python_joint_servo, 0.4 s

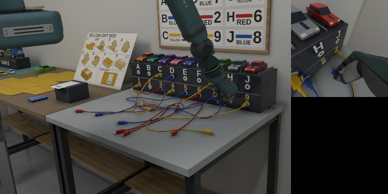R joints 6 76 77 1 61, 690 -31 43, 14 51 -85, 54 -76 -37, 0, tips 15 38 124, 17 59 127, 6 45 63. Torso joints 809. Base. Camera -28 -909 407, 41 87 -28, 89 -44 -7
arm.servo_j([0.107, 1.332, 1.347, 0.011, 1.058])
arm.gripper.move(0.000)
arm.move_thumb(0.015, 0.038, 0.124)
arm.move_index(0.017, 0.059, 0.127)
arm.move_middle(0.006, 0.045, 0.063)
torso.move(0.809)
base.move(0.000, 0.000, 0.000)

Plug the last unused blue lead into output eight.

arm.servo_j([0.118, 1.312, 1.585, -0.485, 0.809])
arm.move_thumb(0.018, 0.066, 0.111)
arm.move_index(0.021, 0.029, 0.113)
